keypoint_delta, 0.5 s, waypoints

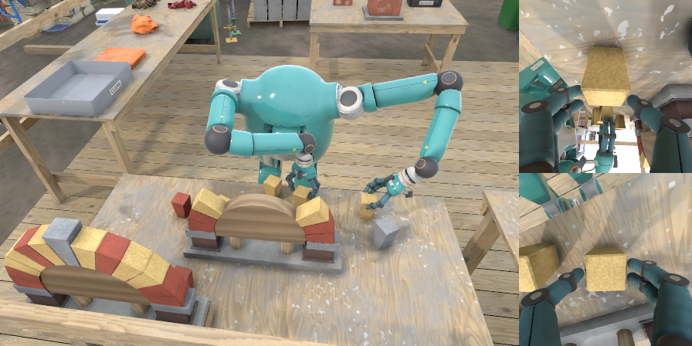R 130 945 916, 0 100 0, 89 0 -46, 62, tips 0 -40 145, 12 39 146, -12 39 147. L 379 942 865, -62 77 14, -23 0 -97, 63, tips 0 40 145, 12 -40 147, -12 -40 147. Base. Camera 1795, -3 68 74, 100 4 0

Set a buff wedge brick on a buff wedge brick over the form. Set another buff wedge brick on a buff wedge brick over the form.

R500530500522500489477500512t500534490i500473494m500473494 L500534500507501525495501473t500464490i500528494m500528494 B500500500
